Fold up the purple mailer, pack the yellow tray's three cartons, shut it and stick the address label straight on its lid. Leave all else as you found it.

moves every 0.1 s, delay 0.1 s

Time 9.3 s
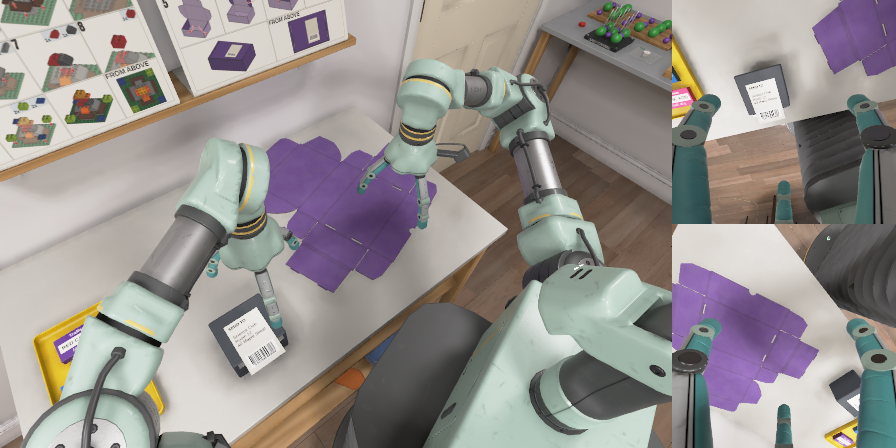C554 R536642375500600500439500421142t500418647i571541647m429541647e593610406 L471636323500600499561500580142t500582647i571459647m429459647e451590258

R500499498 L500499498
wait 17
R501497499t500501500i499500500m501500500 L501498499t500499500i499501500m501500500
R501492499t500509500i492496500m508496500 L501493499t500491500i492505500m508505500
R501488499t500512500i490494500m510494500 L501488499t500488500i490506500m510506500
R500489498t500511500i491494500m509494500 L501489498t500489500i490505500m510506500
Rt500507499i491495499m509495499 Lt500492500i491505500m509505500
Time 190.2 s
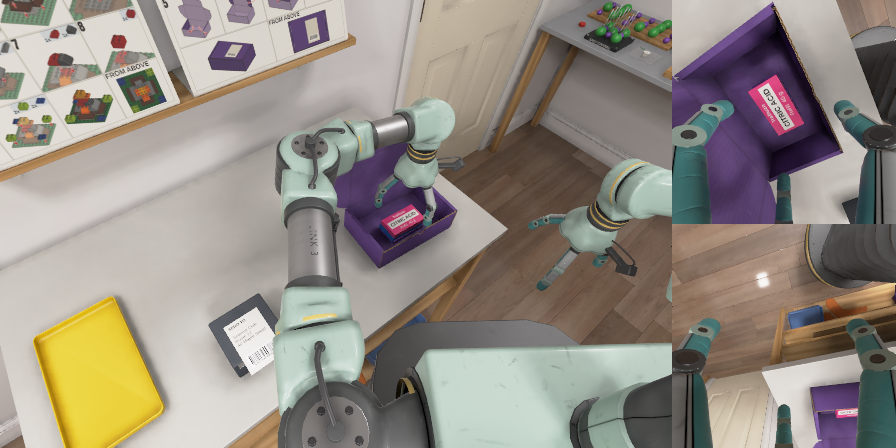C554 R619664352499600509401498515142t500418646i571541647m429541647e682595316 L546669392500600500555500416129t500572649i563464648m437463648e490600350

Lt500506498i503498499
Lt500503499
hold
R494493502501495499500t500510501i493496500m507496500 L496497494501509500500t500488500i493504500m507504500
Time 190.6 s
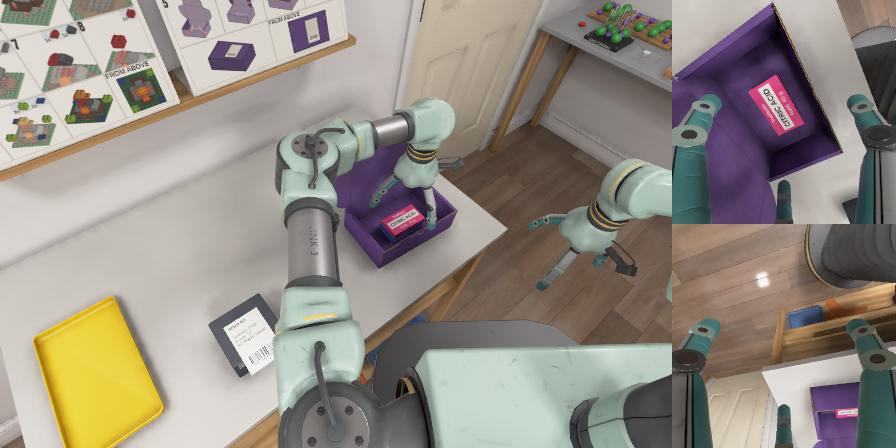C554 R619664352499600509401498515142t500418646i571541647m429541647e682595316 L546669392500600500555500416142t500583647i571459647m429459647e490600350

R485484507503486499500t500513501i490494500m510494500 L490494486504524501500t500487500i490506500m510506500
R476476512504477498500t500512500i491495500m509495500 L484492478506538502500t500489500i490506500m510505500
R471472514505473497500t500507499i492495499m509495499 L480491474507545502500t500493499i491505499m509505499
R470471515505472497500t500505499i491495499m509495499 L479491474507546502500t500494500i491505500m509505500
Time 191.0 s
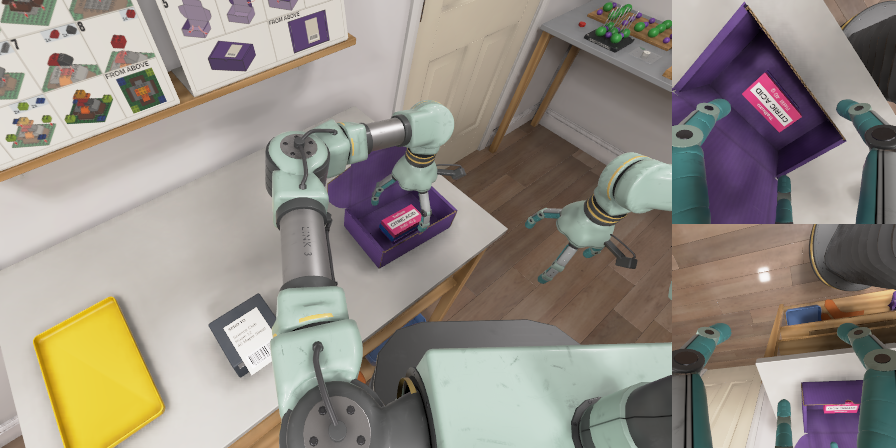C554 R616660354499599511400499501125t500430647i561535647m439536647e680593319 L544668389500600504534504406125t500570647i561465647m439465647e484600349

R471471514505472497500t500504500i491495500m509495500 L479491476507546502500t500495500i490505500m509505500e463509490
R472471515505472498500t500506500i490494500m510494500 L478491478506546502500t500494500i490506500m510506500e465513489
R472471514505472497500t500507500i490494500m511494500 L477492480506546502500t500493500i490506500m510506500
R472471515505472497500t500508500i490494500m510494500 L476492482506546502500t500492500i490506500m510506500
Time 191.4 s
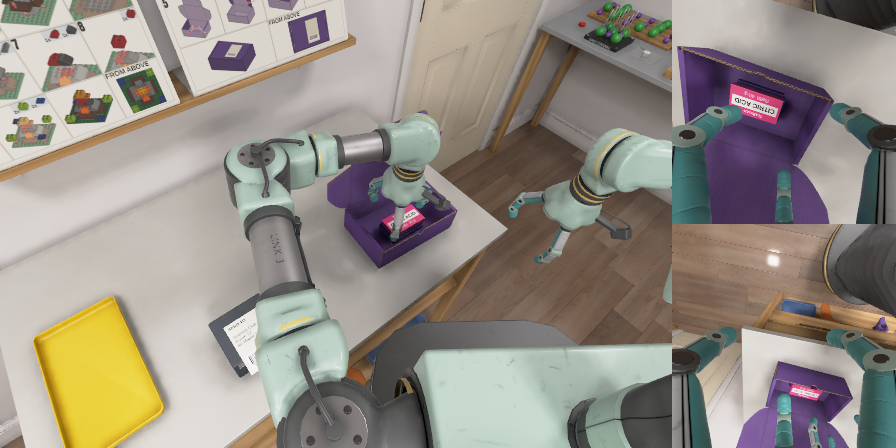C554 R605650360498599516406503467104t500437647i550529647m450529647e673588326 L537665381502599512477512403102t500562647i549471647m450471647e471602345

R471471515505472497500t500508500i490494500m510494500 L474493484507547502500t500492500i490506500m510506500
R472472515505472498500t500508500i490494500m510494500 L473493486507547502500t500492500i490506500m510506500
R472472514505472498500t500508500i490494500m510494500 L471493488507547502500t500492500i490506500m510506500
R472471514505472498500t500508500i489494500m510494500 L470494490507546502500t500491500i489506500m511506500
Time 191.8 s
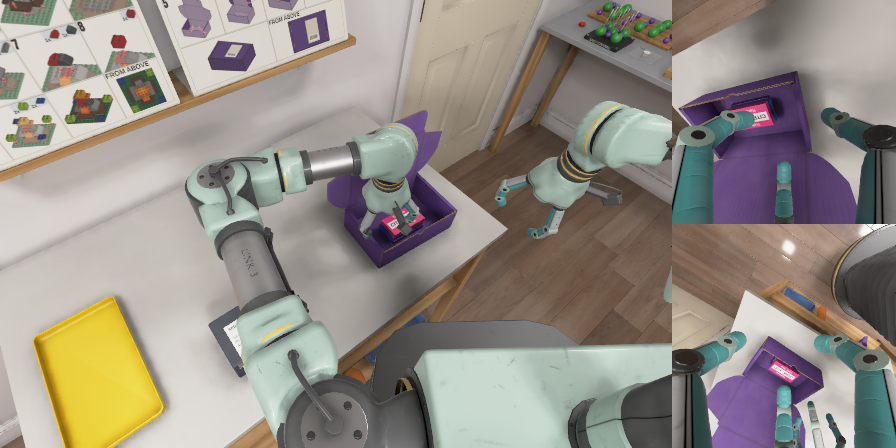C554 R594639366494597521426510434075t500448647i537521647m464521647e664584333 L527662375509598518424519438074t500551647i536479647m463479647e454608337

R472471515505473497500t500512500i489494500m510494500 L470494491507546502500t500489500i489506500m511506500
R478476512504478498500t500512500i494496500m509495500 L469495492506546502500t500488500i495503500m505503500e469518475
R487486506502487499500t500512500i495497500m505497500 L469494493506547502500t500488500i495503500m505503500
Rt500512500i497498500m503498500 L469494494507547503500t500487500
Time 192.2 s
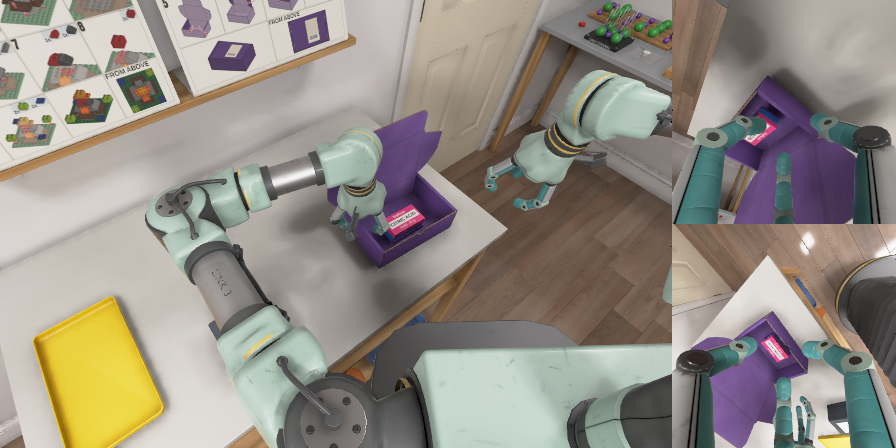C554 R585630371490597524450515415049t500462647i526515647m475515647e657581337 L516661372518597518402520491049t500537647i526485647m474485647e442613328

R500499499t500503499i495497498m505497498 L470494494508547503500t500497499i494504498m507504498
Rt500510497i485491494m515491494 L470495494507547502500t500490496i484509493m516509493
Rt500502499i498499499m502499499 L470495494507547502500t500496499i496502499m504502499
Rt500510498i491495497m508496497 L475495495505538502500t500490498i492504497m508504497
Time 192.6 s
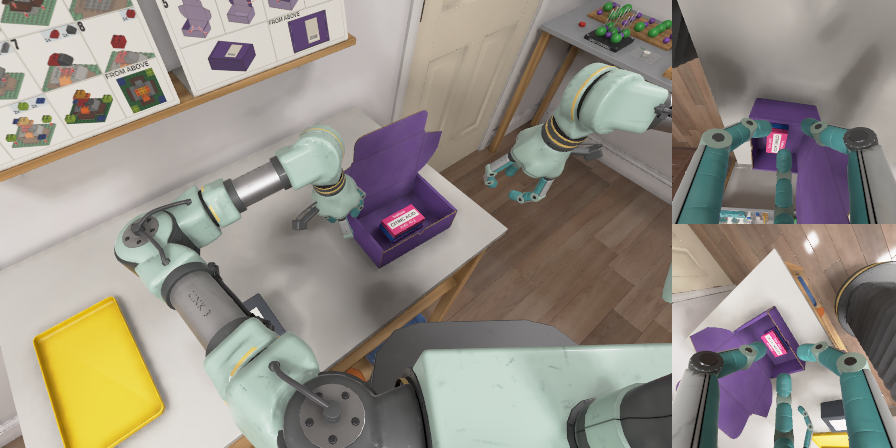C554 R584630372489597524452516414033t500470646i519511645m481511645e657581337 L507659370524596515410516540031t500529645i518490645m482489645e436616322

Rt500500502i507504503m492505503 L486496497504523501500t500502502i509495503m492495503
L495498498t500503502m492496503
hold
hold
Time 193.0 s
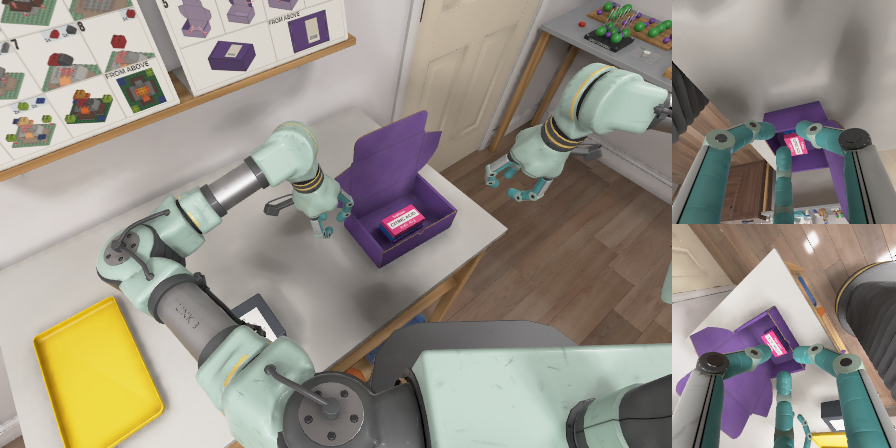C554 R584630372489597524451516414031t500475646i519511646m480512645e657581337 L500658369528595511429513569031t500525646i520489645m481489645e432617317

Li501499501
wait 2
R501498499 L502499499
R502498499
hold
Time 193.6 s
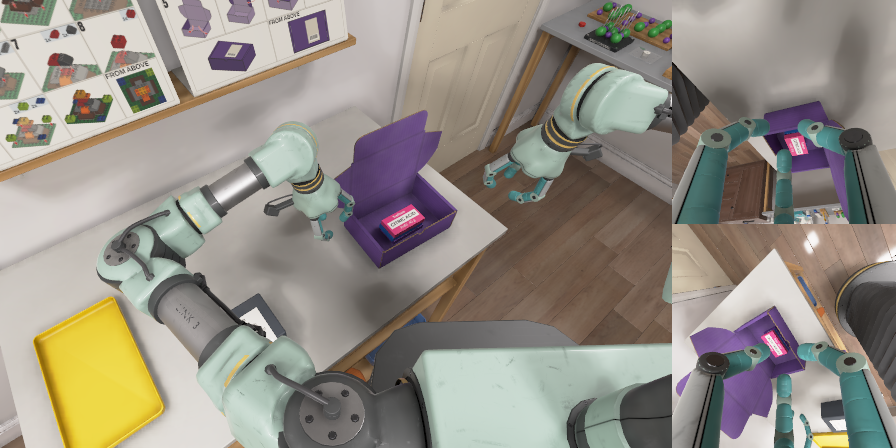C554 R584630372489597524451516414036t500474647i522513646m477513646e657581337 L501658369528595511429512569037t500526647i523487647m477487647e432617318

L501498499
L501498499
hold
B500499501
B501494507
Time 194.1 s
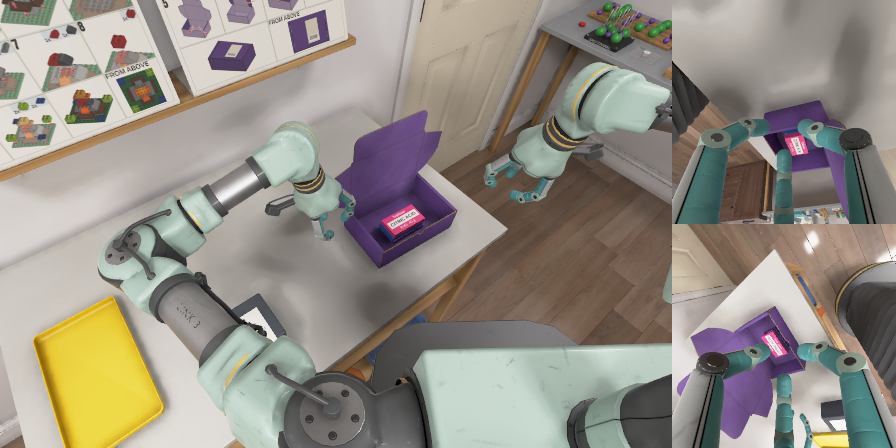C554 R585630372489597524451516414036t500474647i522513646m477513646e658581337 L501658369528595511429512569037t500526647i523487647m477487647e432617318

B504484519
B507471533
B510459546
B512449557
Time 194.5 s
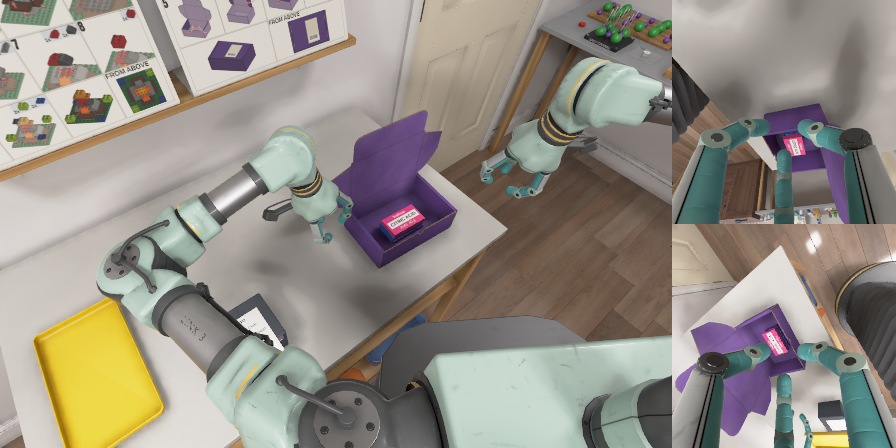C554 R583629375488597523457516411036t500474647i522513646m477513646e659581343 L500658367527595513425513564037t500526647i523487647m477487647e435617314

B515441566
B517436573
B518433577
B518433577
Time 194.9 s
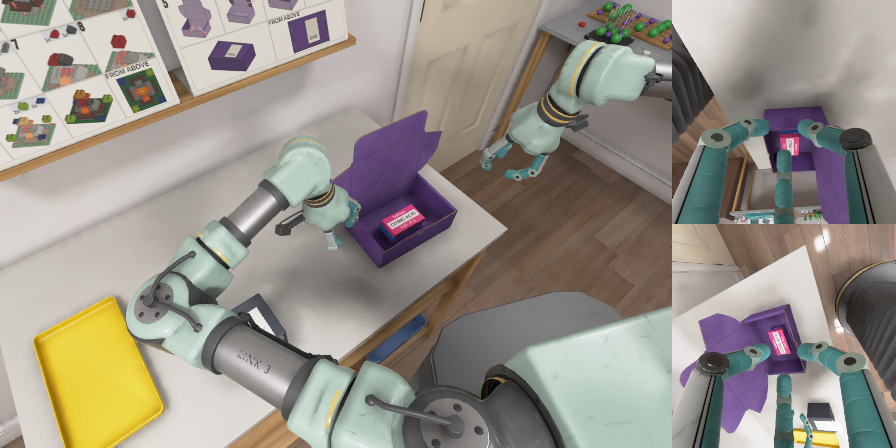C554 R585630386483597520474515405036t500474647i522513646m477513646e664582367 L504658363524596518414512549037t500526647i523487647m477487647e448617299

B518435575
B517439570
B514446562
B511455551
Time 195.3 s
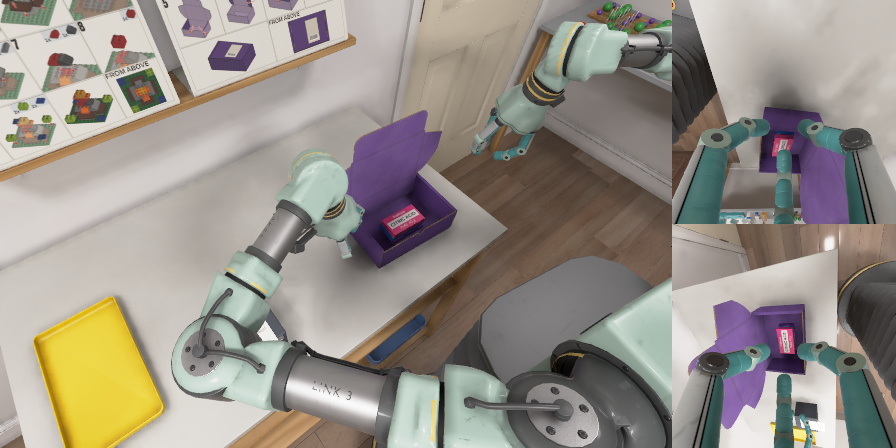C554 R581630399480597516494515401036t500474647i522513646m477513646e662581396 L507658359520596522406512530037t500526647i523487647m477487647e466617284

B508466539
B505478525
B502490511
hold
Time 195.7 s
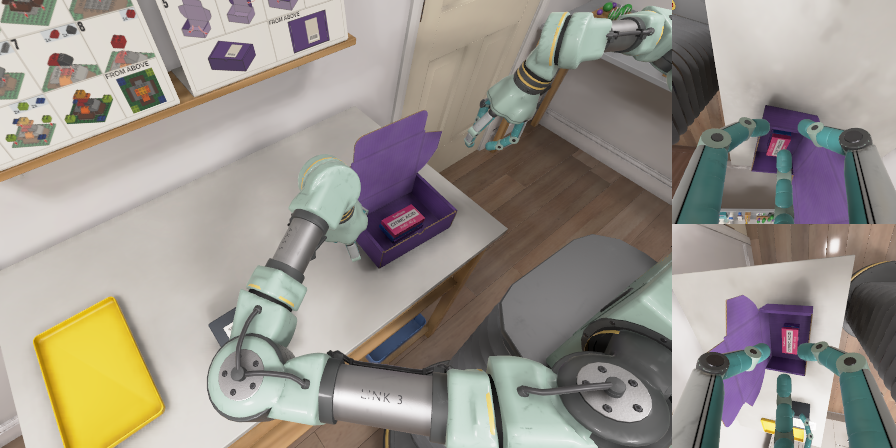C554 R579630404478597514504515401036t500474647i522513646m477513646e658581412 L509658358517596524403512521037t500526647i523487647m477487647e477617277

hold
hold
hold
hold
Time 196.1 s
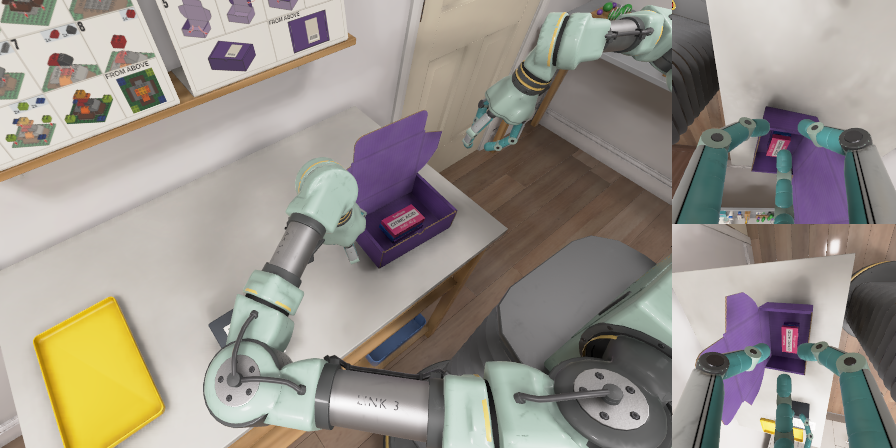C554 R578629403478597514504516401036t500474647i522513646m477513646e659581413 L508658357518595524403513521037t500526647i523487647m477487647e478617277

hold
R501499499
hold
hold
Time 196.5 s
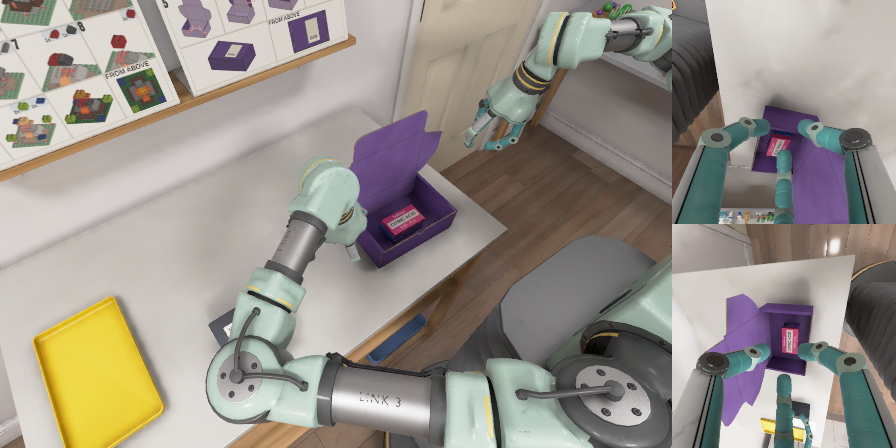C554 R578630404478597514504515401036t500474647i522513646m477513646e659581413 L509658357517595524403512521037t500526647i523487647m477487647e478617277

R484493505503493498500 L493494512507510500500
R467487511506487496500 L485488525514519500500
R452483515508481494500 L478485535519526499500
R448482515508481493500 L476485535520528499500
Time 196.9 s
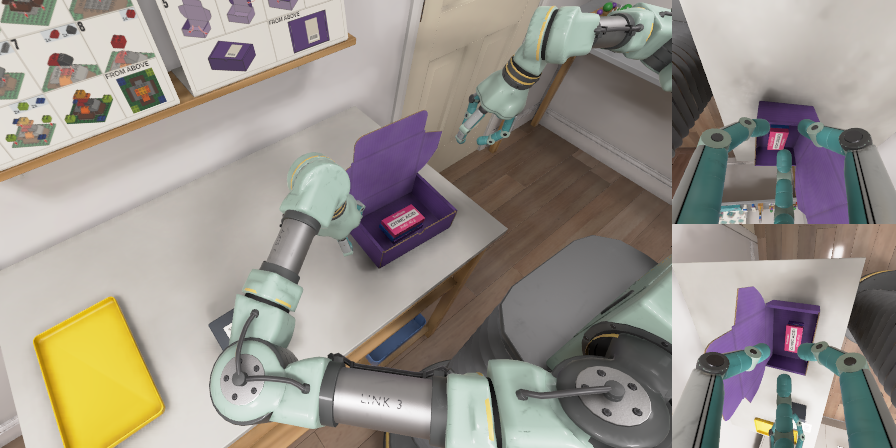C554 R572627406480597516514519403036t500474647i522513646m477513646e654580412 L506656363521593531407510535037t500526647i523487647m477487647e478619278

R449482514508480494500 L477485535520528500500
R451481514508481494500 L478484535521528500500
R453482514509480495500 L479483536521528500500
R455483514509482495500 L480484534520526500500
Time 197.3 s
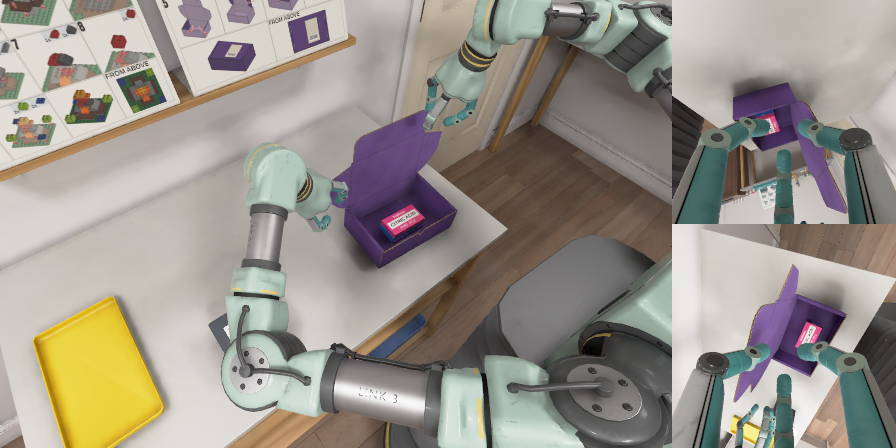C554 R553621412484597520539525411036t500474647i522513646m477513646e634578409 L497651376535583542425498566037t500526647i523487647m477487647e481624283

R469488510506487497500 L487489524514518501500
L494494512507509501500
hold
L503497499
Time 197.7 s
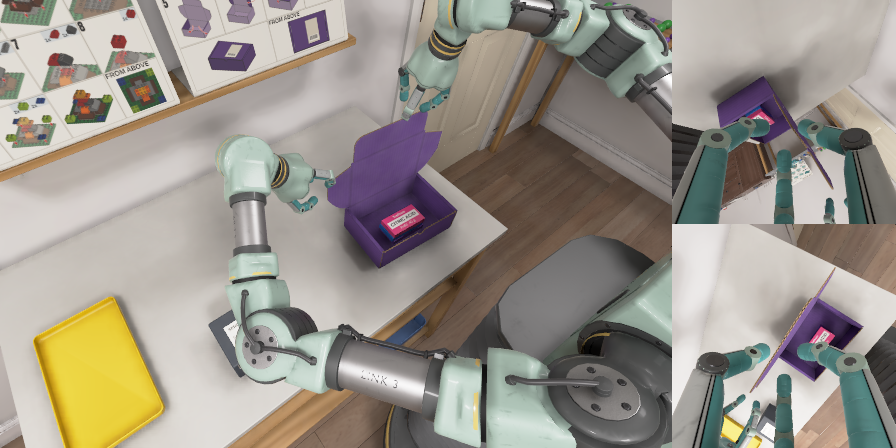C554 R542618415485596524552528420036t500474647i522513646m477513646e621577404 L492648384545577546440487579037t500526647i523487647m477487647e484625292

R503498499
hold
hold
L500499500
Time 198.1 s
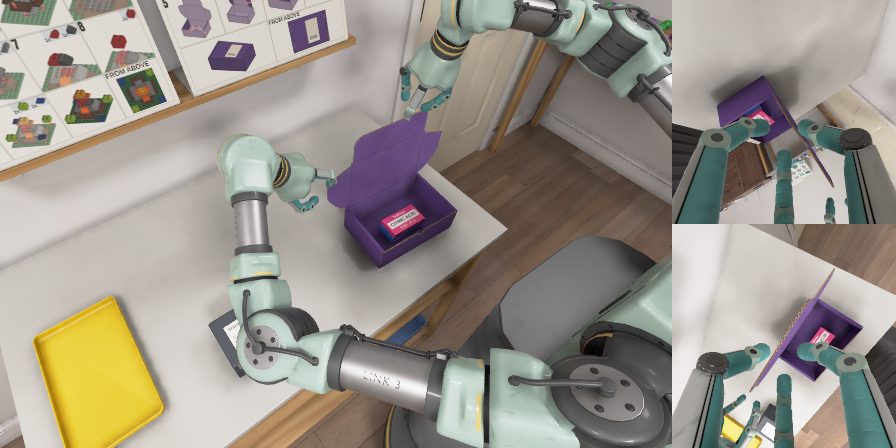C554 R543618415484596524552529420036t500474647i522513646m477513646e621578404 L493647384544577546440487579037t500526647i523487647m477487647e484625292

R501499500
hold
L502498500
hold
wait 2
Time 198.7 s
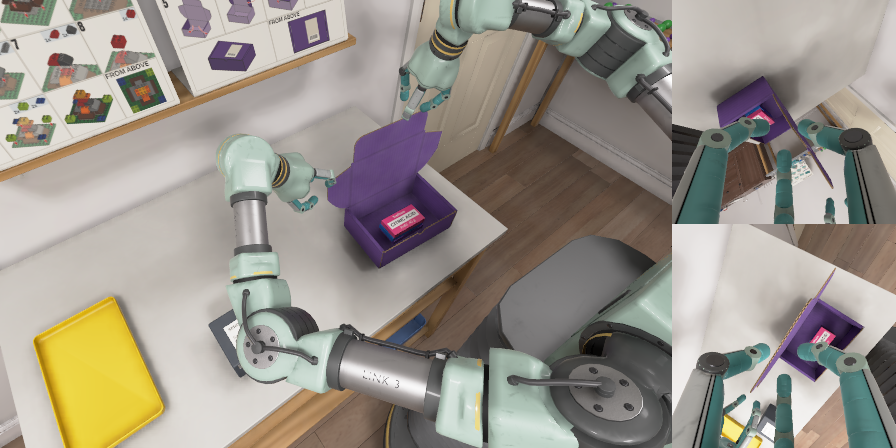C554 R542618415484596524552529420036t500474647i522513646m477513646e621578404 L493647384544577546440487579037t500526647i523487647m477487647e484625292

R501510502500500499500 L510508506500500499500
R501521504499500499500 L518516513499500499500
R500530505 L525523518498500499500
R500530505499500499500 L524522518
R501525503 L521519514
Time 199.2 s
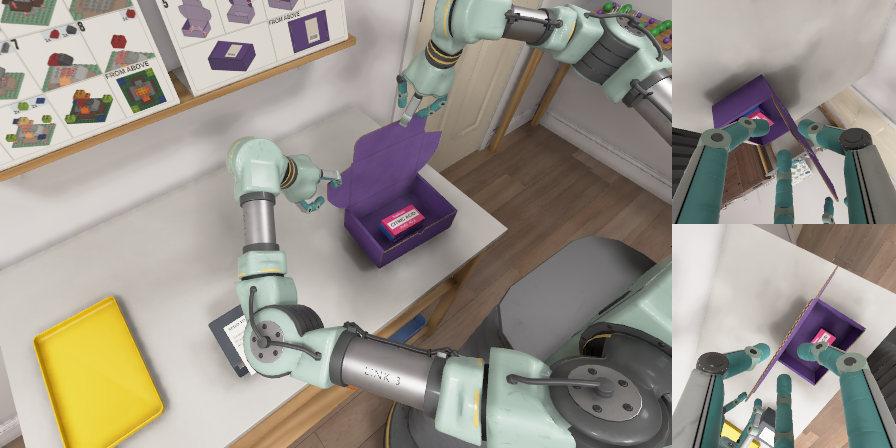C554 R542624416485596524552528420036t500474647i522513646m477513646e620582405 L497652388545577546440489579037t500526647i523487647m477487647e486628295

R502519501 L516515510
R502510499 L511508505
R502504499 L505503501500500500500
hold
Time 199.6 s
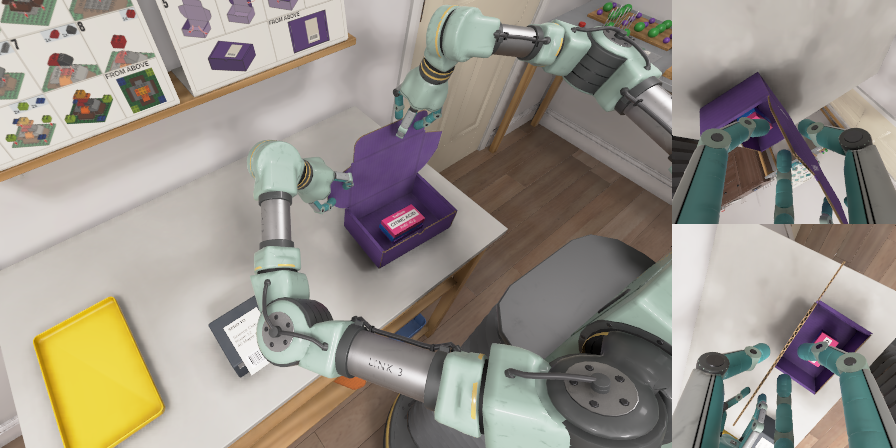C554 R542632417486596523553527420036t500474647i522513646m477513646e620587406 L503659392545577545440489579037t500526647i523487647m477487647e489632298

L501499499
hold
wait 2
R502498499 L502497499
R503498499 L503497499
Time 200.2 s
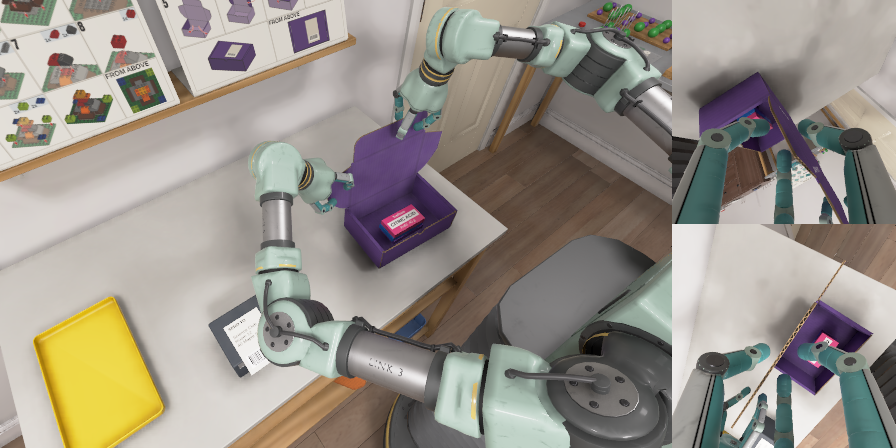C554 R542632417486596523553527419036t500474647i522513646m477513646e620588406 L503659392545577545440490579037t500526647i523487647m477487647e489632298

hold
hold
hold
R501498499t500505500i497498500m503498500 L501498500t500496500i496502500m504502500
R501498500i496498500 L500498501t500495500i496503500m505502500
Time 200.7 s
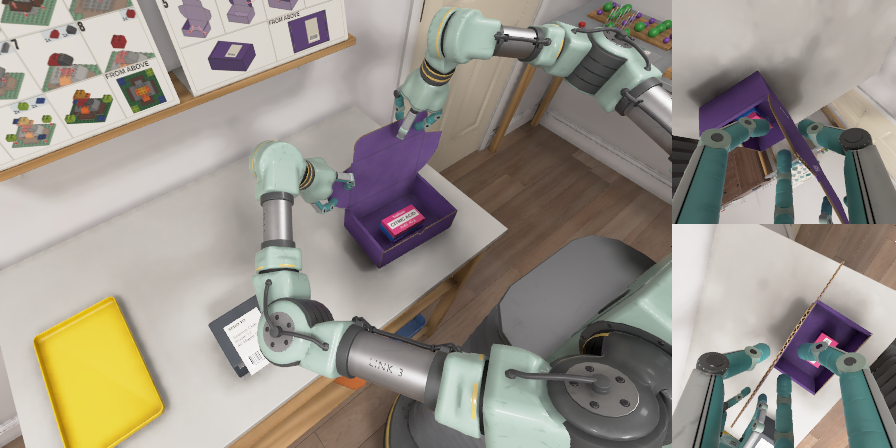C554 R542632417486596523553527420036t500474647i522513646m477513646e620587406 L503659392545577545440489579037t500526647i523487647m477487647e489632298

R500498500t500506500i496498500m504498500 Lt500495500i496503500m505503500
R500498501t500506500i496498500m504498500 L500498501t500495500i495503500m505503500
R500498501t500505500i496498500m504498500 L501498501t500495500i495503500m505503500
R501498501t500506500i496498500m504498500 L500498501t500495500i495503500m505503500
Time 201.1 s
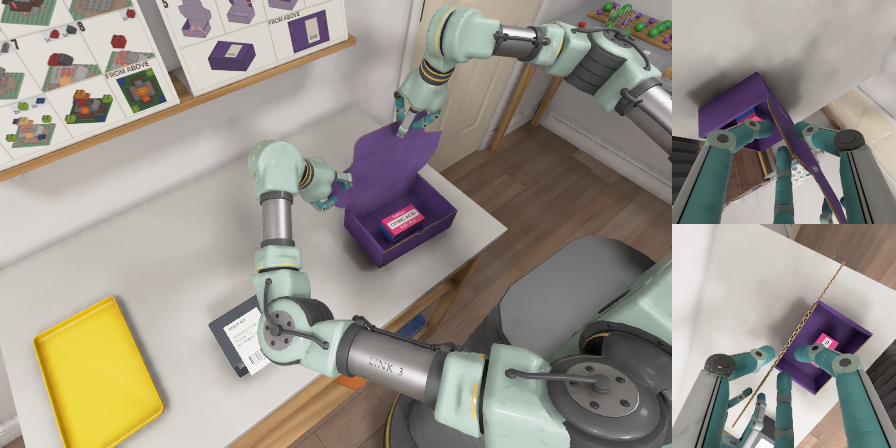C554 R542632417486596523553527420026t500481647i518511647m481511646e620587406 L503659393545577545440490579025t500520647i518490647m482490647e489632299

R501498501t500505500i496497500m504498500 Lt500495500i495503500m505503500
Rt500506500i496497500m504498500 Lt500495500i495503500m505503500
Rt500506500i496497500m504497500 Lt500495500i495503500m505503500
Rt500506500i495498500m504497500 Lt500495500i495503500m505503500
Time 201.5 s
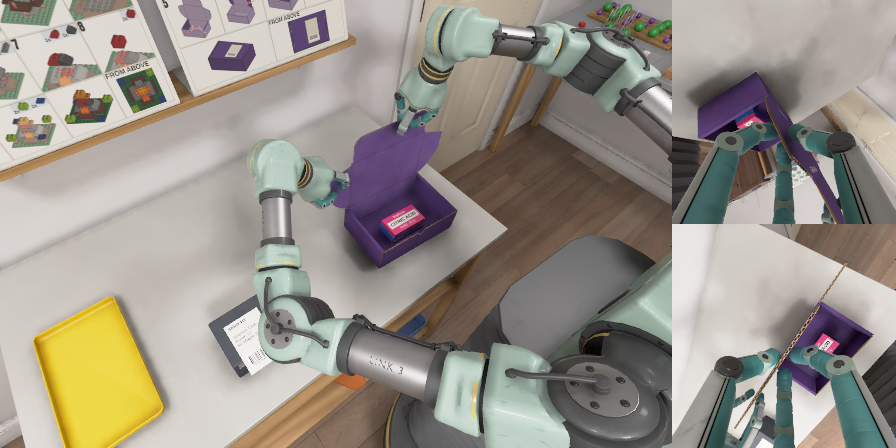C554 R542632418486596523553527419014t500487647i514508647m485509646e620587406 L503658393545577545440490579012t500514647i513493647m488493647e489632299

Rt500500499i495498500m504497500 Lt500495500i494503499m506503499
Ri495497499m504497500 Lt500500499i499501499m506504499
Ri494496499m505497500 L502499500t500493496i492505495m508506495
Ri495496499m505497499 Lt500487492i485510489m515510488
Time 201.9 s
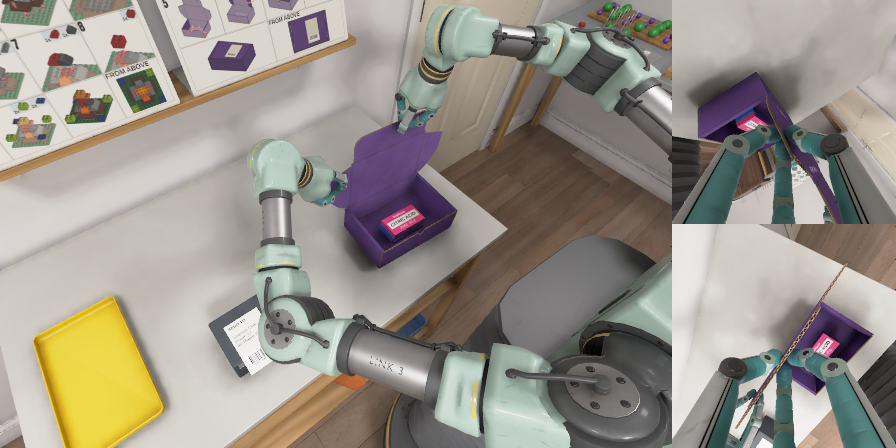C554 R542632418486596523553527420007t500488647i509506647m489506647e620587406 L503658393545577545440489579004t500511648i508494647m493495648e489632299

Ri496497500m505497500 Lt500481489i479513484m520513483
Rt500505498i496497497m505497497 Lt500482490i480512485
Rt500511494i488492491m512493491 Li481512486m519512485
Rt500517491i481488485m519489485
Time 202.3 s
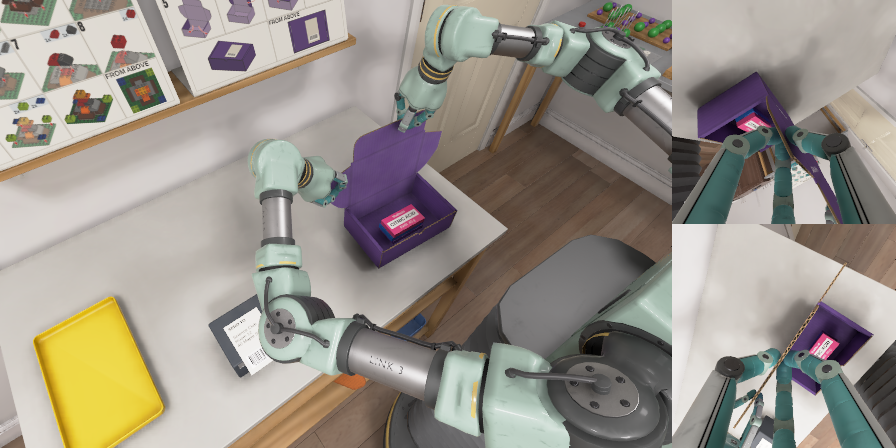C554 R542632418486596523553527419003t500487647i506504648m493504648e620587406 L503659393546577545440490579000t500510646i506496645m495496646e489632299

R505501495506500505500t500518490i479487484m520488485
R509504490516500510500 L501499499
R512508484525500516500 L502500499
R514510482529500518500e525520511
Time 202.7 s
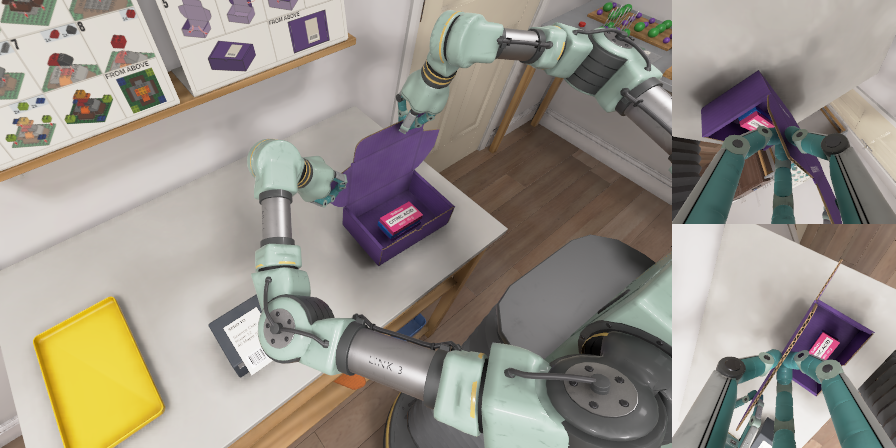C554 R542632417481594530551535422000t500489646i505504646m494504646e623588407 L503659393546577545440490579000t500509646i506495645m495496646e489632299

R514514481530500520500i481488485e517528508
R513518482530500520500
R512523484531500520500 L500499501
R511528486530500520500
